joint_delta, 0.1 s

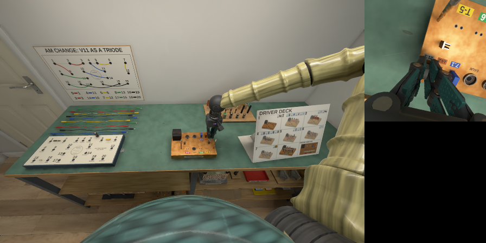R joints 129 49 30 125 -83 -54 69, 592 -284 70, 0 0 -100, 16 99 0, 9. Torso joints 650. Base. Camera 129 -16 681, 70 -13 -71, -19 -98 0

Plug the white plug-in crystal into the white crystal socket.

R499500498500499502500491 B500500500
